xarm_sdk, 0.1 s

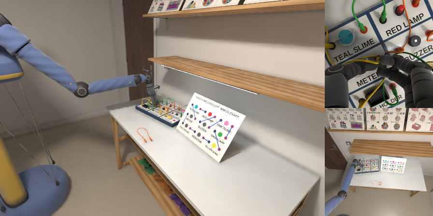R 909 -701 55, 21 -17 -96, -64 -77 0, 0, tips 0 -15 159, 15 10 157, -15 6 158. Base. Camera -237 -1594 691, 74 52 -42, 58 -81 1
arm.set_servo_cartesian([909.0, -701.2, 54.9, -179.9, -15.4, -39.7])
arm.set_gripper_position(1)
arm.move_thumb(0.0, -14.7, 159.3)
arm.move_index(15.2, 9.8, 156.7)
arm.move_middle(-15.2, 6.3, 158.3)
base.move(0.0, 0.0, 0.0)

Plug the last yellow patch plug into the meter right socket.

arm.set_servo_cartesian([908.5, -701.7, 44.9, -180.1, -15.3, -39.7])
arm.set_gripper_position(0)
arm.move_thumb(0.0, -8.9, 155.5)
arm.move_index(15.2, 6.1, 157.8)
arm.move_middle(-15.2, 6.0, 158.1)
base.move(-0.1, 0.0, 0.0)
